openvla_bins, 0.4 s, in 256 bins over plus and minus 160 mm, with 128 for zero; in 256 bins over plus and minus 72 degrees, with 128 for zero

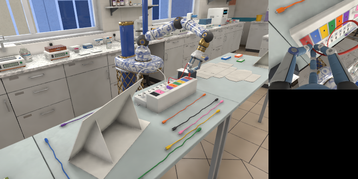R 404 -137 1253, -39 88 25, -91 -42 5, 4, tips 0 -11 147, 8 5 147, -8 5 147. Base. Camera 593, -4 -90 -42

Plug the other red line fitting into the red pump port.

126 133 133 127 128 127 5 128 127 127 128 128 128 128 128 128 128 128 128
